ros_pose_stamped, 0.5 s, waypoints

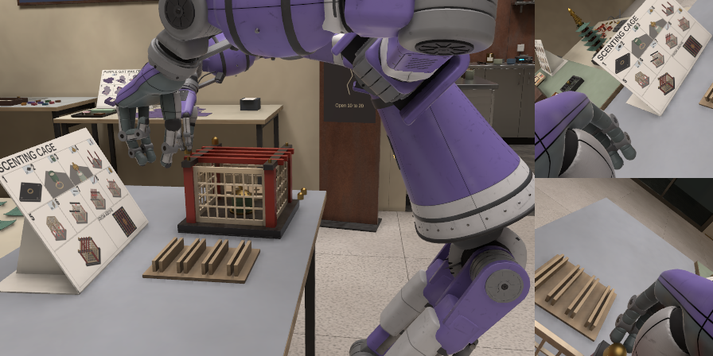R 536 -179 228, -1 2 -100, 0 100 2, 12, tips 15 33 124, 24 60 125, 6 59 125, -10 43 56. L 396 380 322, 0 0 -100, -91 42 0, 24, tips 15 -27 125, 24 -66 125, 6 -66 125, -10 -40 66. Base. Camera 109 1093 481, 17 -95 -25, -99 -17 -2
right_pose: {position: {x: 0.5362, y: -0.1791, z: 0.2276}, orientation: {x: 0.000, y: -1.000, z: -0.010, w: 0.007}}
right_gripper: {position: 0.0124}
right_thumb: {thumb_x: 0.0150, thumb_y: 0.0326, thumb_z: 0.1242}
right_index: {index_x: 0.0238, index_y: 0.0604, index_z: 0.1250}
right_middle: {middle_x: 0.0063, middle_y: 0.0594, middle_z: 0.1250}
right_ring: {ring_x: -0.0099, ring_y: 0.0432, ring_z: 0.0563}
left_pose: {position: {x: 0.3965, y: 0.3805, z: 0.3221}, orientation: {x: -0.538, y: 0.843, z: 0.002, w: 0.002}}
left_gripper: {position: 0.0242}
left_thumb: {thumb_x: 0.0145, thumb_y: -0.0269, thumb_z: 0.1245}
left_index: {index_x: 0.0241, index_y: -0.0664, index_z: 0.1251}
left_middle: {middle_x: 0.0064, middle_y: -0.0659, middle_z: 0.1254}
left_ring: {ring_x: -0.0097, ring_y: -0.0401, ring_z: 0.0659}
base: {forward: 0.0000, left: 0.0000, turn_left: 0.000}

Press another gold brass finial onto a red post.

right_pose: {position: {x: 0.5363, y: -0.1791, z: 0.2205}, orientation: {x: 0.001, y: -1.000, z: -0.010, w: 0.007}}
right_gripper: {position: 0.0000}
right_thumb: {thumb_x: 0.0153, thumb_y: 0.0412, thumb_z: 0.1216}
right_index: {index_x: 0.0235, index_y: 0.0578, index_z: 0.1245}
right_middle: {middle_x: 0.0058, middle_y: 0.0543, middle_z: 0.1231}
right_ring: {ring_x: -0.0098, ring_y: 0.0432, ring_z: 0.0563}
left_pose: {position: {x: 0.3966, y: 0.3804, z: 0.3220}, orientation: {x: -0.538, y: 0.843, z: 0.002, w: 0.002}}
left_thumb: {thumb_x: 0.0147, thumb_y: -0.0272, thumb_z: 0.1245}
left_ring: {ring_x: -0.0097, ring_y: -0.0401, ring_z: 0.0660}
base: {forward: 0.0002, left: -0.0002, turn_left: 0.000}
